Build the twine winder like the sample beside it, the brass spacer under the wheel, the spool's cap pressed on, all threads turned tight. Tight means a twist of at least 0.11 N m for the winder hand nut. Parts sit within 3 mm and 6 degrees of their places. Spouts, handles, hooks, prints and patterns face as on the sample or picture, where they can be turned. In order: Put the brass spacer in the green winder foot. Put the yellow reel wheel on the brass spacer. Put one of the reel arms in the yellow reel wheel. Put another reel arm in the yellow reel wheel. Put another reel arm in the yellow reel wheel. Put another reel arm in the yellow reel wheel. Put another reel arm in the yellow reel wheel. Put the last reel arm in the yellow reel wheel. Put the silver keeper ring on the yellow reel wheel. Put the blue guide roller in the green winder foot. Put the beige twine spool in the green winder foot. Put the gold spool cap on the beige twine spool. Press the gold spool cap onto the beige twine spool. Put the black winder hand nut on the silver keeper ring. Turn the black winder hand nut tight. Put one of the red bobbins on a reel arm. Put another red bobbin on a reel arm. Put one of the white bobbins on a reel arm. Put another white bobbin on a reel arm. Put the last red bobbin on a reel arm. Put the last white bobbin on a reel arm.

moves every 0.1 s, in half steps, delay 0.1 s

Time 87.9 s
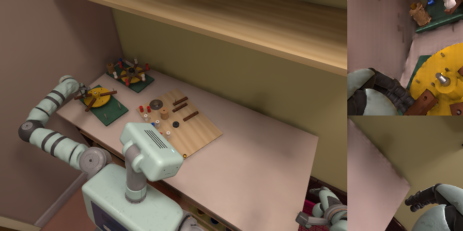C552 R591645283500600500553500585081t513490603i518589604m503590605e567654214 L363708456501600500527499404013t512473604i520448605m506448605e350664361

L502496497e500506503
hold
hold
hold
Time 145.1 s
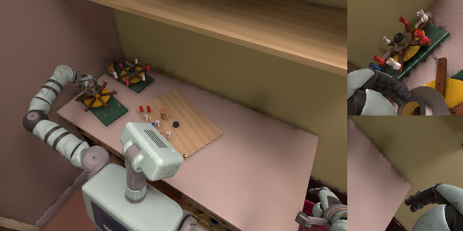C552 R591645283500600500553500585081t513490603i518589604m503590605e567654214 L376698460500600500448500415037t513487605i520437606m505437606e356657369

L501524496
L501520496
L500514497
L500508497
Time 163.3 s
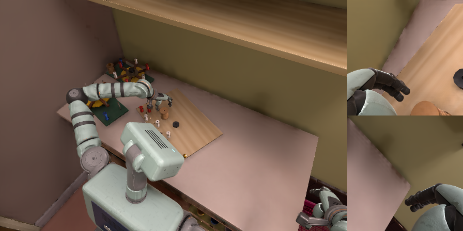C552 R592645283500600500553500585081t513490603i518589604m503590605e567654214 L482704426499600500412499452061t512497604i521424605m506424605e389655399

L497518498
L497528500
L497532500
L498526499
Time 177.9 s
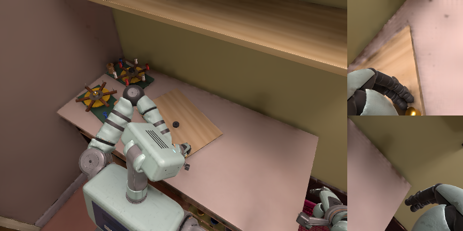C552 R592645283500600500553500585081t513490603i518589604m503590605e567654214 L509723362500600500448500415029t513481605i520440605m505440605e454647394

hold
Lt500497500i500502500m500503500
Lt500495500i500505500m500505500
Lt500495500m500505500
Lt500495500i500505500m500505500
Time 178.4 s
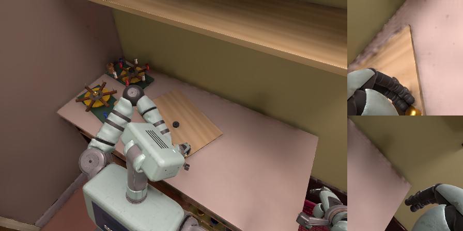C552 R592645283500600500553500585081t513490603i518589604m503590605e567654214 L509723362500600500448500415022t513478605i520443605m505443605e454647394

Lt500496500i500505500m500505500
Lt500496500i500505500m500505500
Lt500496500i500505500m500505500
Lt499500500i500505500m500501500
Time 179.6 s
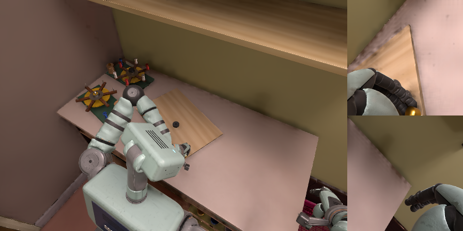C552 R592645283500600500553500585081t513490603i518589604m503590605e567654214 L509723362500600500448500415010t513472604i520450605m505450605e454647394

hold
hold
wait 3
L498494499
L498490499
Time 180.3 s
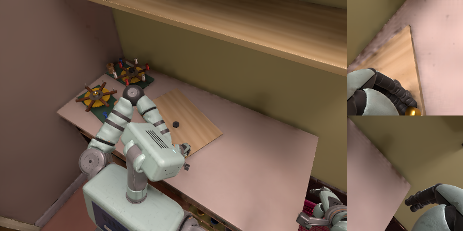C552 R592645283500600500553500585081t513490603i518589604m503590605e567654214 L509723362500600500448500415010t513472604i520450605m505450605e454647394

L496478502
L492466507
L476456525500498500500
L460452547502494501500
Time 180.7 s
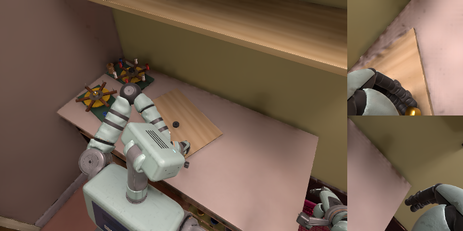C552 R592645283499600500553500585081t513490603i518589604m503590605e567654214 L508718363500600500448500414010t513472604i520450605m505450605e452644394

L441464568500492500500
L430476583500492500500
L427484588502492501500
L426486589502490501500
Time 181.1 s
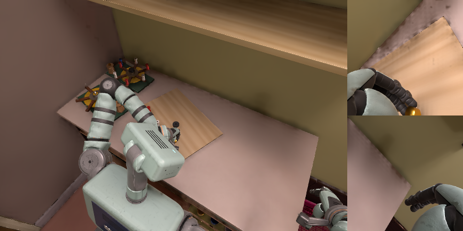C552 R592645283499600500553500585081t513490603i518589604m503590605e567654214 L495711379500600500453500412010t513472604i520450605m505450605e430642400

L424486588500490500500
L422484584500490500500
L418484583502490501500
L414486581502490501500
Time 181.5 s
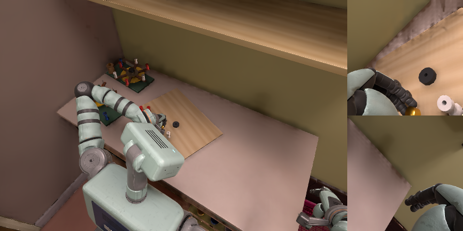C552 R592645283499600500553500585081t513490603i518589604m503590605e567654214 L478708398500600500460500408010t513472604i520450605m505450605e402647401

L414484575502490501500
L410484573502490501500
L407484568502490501500
L403484562500490500500
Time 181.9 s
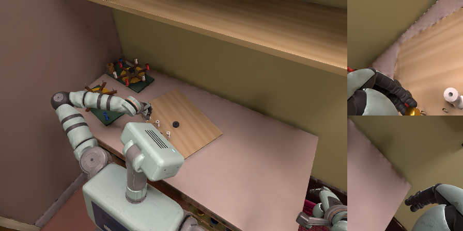C552 R591645283499600500553500585081t513490603i518589604m503590605e567654214 L458705415500600500467500406010t513472604i520450605m505450605e378652391

L401484558500490500500
L399484554502490501500
L398484553502490501500
L402486551502490501500
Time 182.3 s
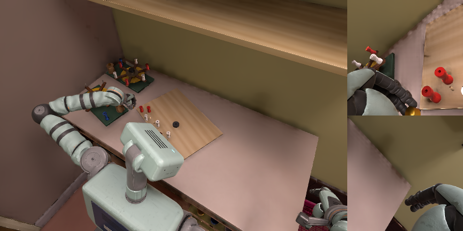C552 R591645283500600500553500585081t513490603i518589604m503590605e567654214 L436702428500600500474500403010t513472604i520450605m505450605e362656377

L411488546502492501500
L427492538500494500500
L450498527500494500500e490508487
L469502514
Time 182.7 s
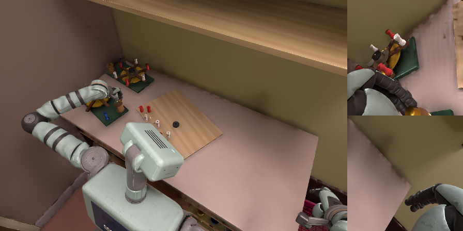C552 R591645283500600500553500585081t513490603i518589604m503590605e567654214 L417701438501600500479500402010t513472604i520450605m505450605e355657367

L485500506
hold
hold
hold
hold
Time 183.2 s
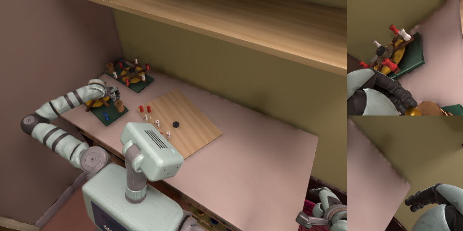C552 R591645283500600500553500585081t513490603i518589604m503590605e567654214 L415701439500600500480500402010t513472604i520450605m505450605e354658366

L500498497
L501498496t500490497m500506497
hold
hold
hold
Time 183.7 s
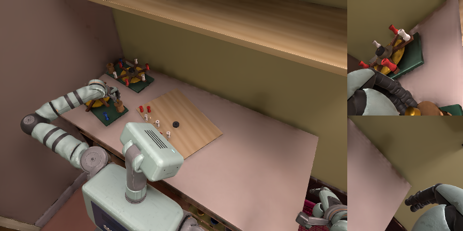C552 R591645283500600500553500585081t513490603i518589604m503590605e567654214 L415702439500600500480500402010t513473604i520450605m505450605e354658366

L500500500499500504500
L500504500500500507500
L500506500500500507500
L501508498501500506500
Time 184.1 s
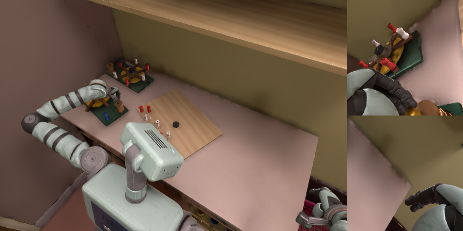C552 R591645283500600500553500585081t513490603i518589604m503590605e567654214 L415703439497600500480499402010t513473604i520450605m505450605e355658367

L501510498500500503500
L498510499
L498508499
L498506499
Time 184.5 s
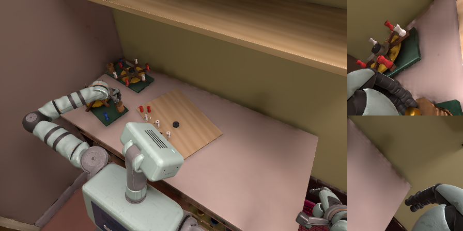C552 R591645283500600500553500585081t513490603i518589604m503590605e567654214 L415705439495600500480499402010t513473604i520450605m505450605e355658368

L498504499
hold
hold
hold
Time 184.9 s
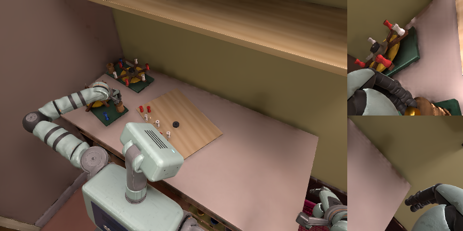C552 R591645283500600500553500585081t513490603i518589604m503590605e567654214 L415706439495600500480499402010t513473604i520450605m505450605e355658368

hold
Lt500495499i500502499m500503499
Lt500499500i500501500m500501500
Lt500501500i500499500m500499500
Lt500501500i500498500m500498500
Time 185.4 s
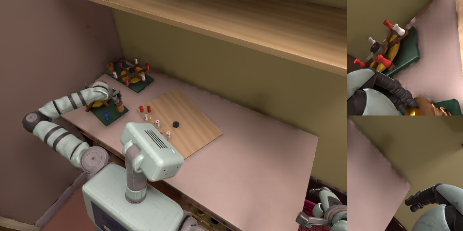C552 R591645283500600500553500585081t513490603i518589604m503590605e567654214 L415706439495600500480499402012t513474605i520450605m505450605e355658368

Lt500502500i500497500m500497500
Lt500502500i500497500m500497500
Lt500507499i500492500m500492500
Lt500505500
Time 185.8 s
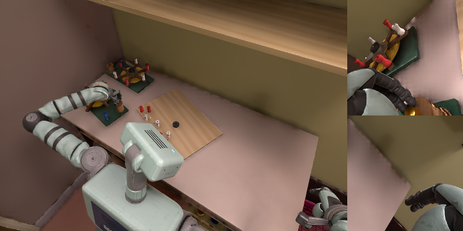C552 R591645283500600500553500585081t513490603i518589604m503590605e567654214 L415706439495600500480499402017t513476605i520447605m505447605e355658368

Lt500504500
hold
hold
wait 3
L500488497
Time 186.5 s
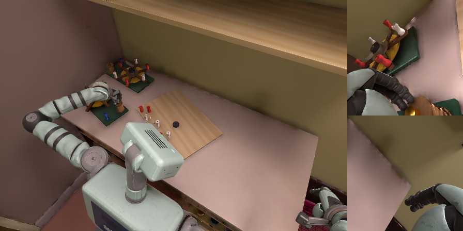C552 R591645283500600500553500585081t513490603i518589604m503590605e567654214 L415706439495600500480499402028t513481605i520441605m505440605e355658368

L498474499
L500470507500500497500
L503478522500500493500
L504492528500500493500
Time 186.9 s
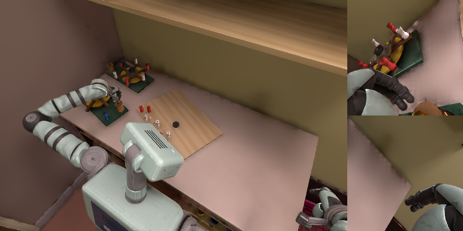C552 R591645283500600500553500585081t513490603i518589604m503590605e567654214 L415702441496600500480499402028t513481605i520441605m505440605e355657368

L504506518501500496500
L500510507
L499510502501500498500
L498514499
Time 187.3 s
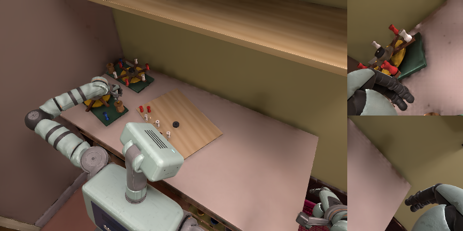C552 R591645283500600500553500585081t513490603i518589604m503590605e567654214 L416703444499600500480500402029t513482605i520441605m505440605e357657371

L497518500
L498520503t500498500
hold
Lt501497500
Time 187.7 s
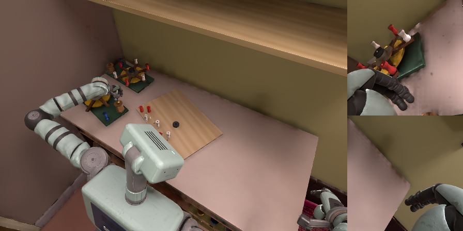C552 R592646282499600500553500585081t513490603i518589604m503590605e567654214 L417703444500600500480500402030t511483604i520441605m505440605e357657371

Lt502497500
hold
Lt502496500
hold
Lt502495501
hold
Lt502495501
hold
Lt502495500
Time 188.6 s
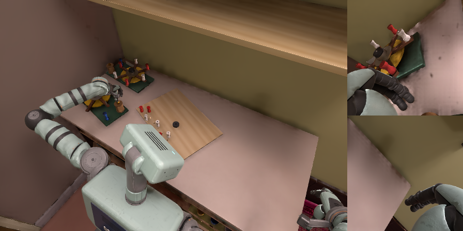C552 R592646283499600500553500585081t513490603i518589604m503590605e567654215 L417703444499600499480499402029t512482605i520441605m505440605e357657371

hold
hold
Lt502494499
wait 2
L495512504t502497500i500498500m500498500
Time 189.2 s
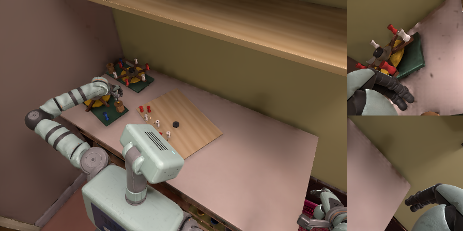C552 R592646283499600500553500585081t513490603i518589604m503590605e567654215 L417703444499600499480499402028t513481604i520441605m505440605e357657371

L495506504t502504500i500492500m500492500
L496496502t502509500i500490500m500490500
L500488497t501510500
L512484491t500509500
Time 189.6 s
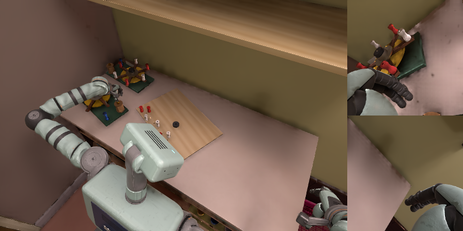C552 R592645284500600500553500585081t513490603i518589604m503590605e567654215 L416703445499600499480499402037t514484604i520434605m505434605e357657371

L528486483t498504500
L548490476500498500500
L567496470500496500500
L585498464
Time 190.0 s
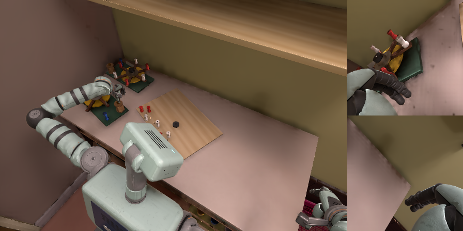C552 R591645283500600500553500585081t513490603i518589604m503590605e567654214 L421701442500600500481500402049t514491604i520430605m505430605e359656373

L597500458500498500500
L599498454500496500500
L601498456e570484560
L601498456498498499500e582478557
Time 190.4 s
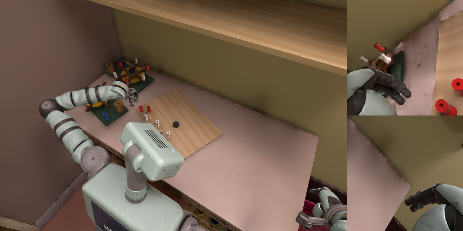C552 R591645283500600500553500585081t513490603i518589604m503590605e567654214 L440701435499600500483500401049t513492604i520430605m505430605e369654385

L602498454498496499500e589478554
L599500454e597480548
L599498454501498498500
L601498456501496498500
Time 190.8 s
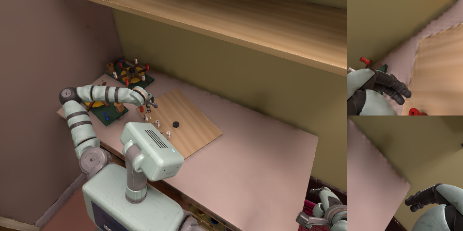C552 R592645283500600500553500585081t513490603i518589604m503590605e567654214 L466701424499600500486500401049t513492604i520430605m505430605e388649397

L599500454
L594510458498498499500
L583522462
L558538473501498498500
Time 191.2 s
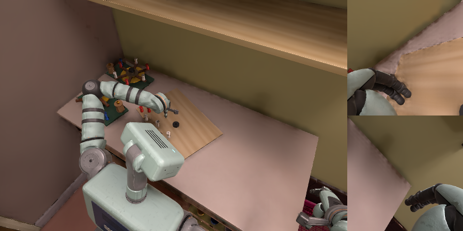C552 R592645283500600500553500585081t513490603i518589604m503590605e567654214 L489702415499600500488500401049t513492604i520430605m505430605e413645402

L532552484
L510546493
L500530497
L498514499
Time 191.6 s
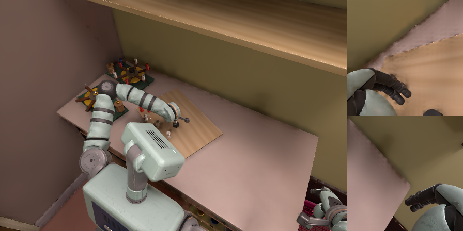C552 R592645283500600500553500585081t513490603i518589604m503590605e567654214 L498712411499600500489500401049t513492604i520430605m505430605e425649404

L498502499
hold
hold
hold
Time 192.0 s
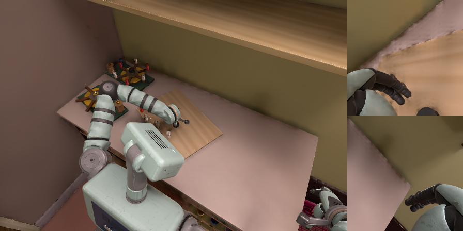C552 R592645283500600500553500585081t513490603i518589604m503590605e567654214 L499714410500600500489500401049t513492604i520430605m505430605e426650404

hold
L494498501
hold
hold
L497498500
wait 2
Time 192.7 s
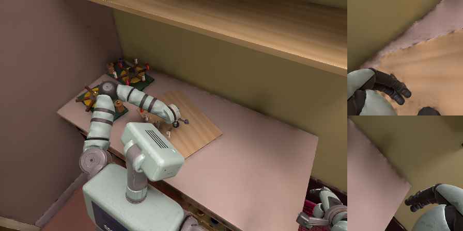C552 R592645283500600500553500585081t513490603i518589604m503590605e567654214 L498714411500600500489500401049t513492604i520430605m505430605e425650404

L498506499
L497518498
L497528498
L498530499
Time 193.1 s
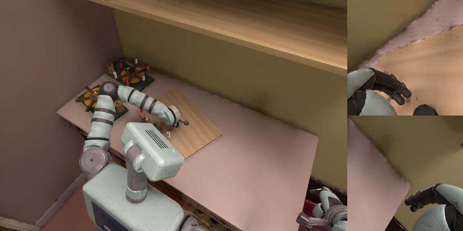C552 R592645283500600500553500585081t513490603i518589604m503590605e567654214 L498717411500600500489500401049t513492604i520430605m505430605e426651404

L498526499
L497518498498500499500
hold
L497500500
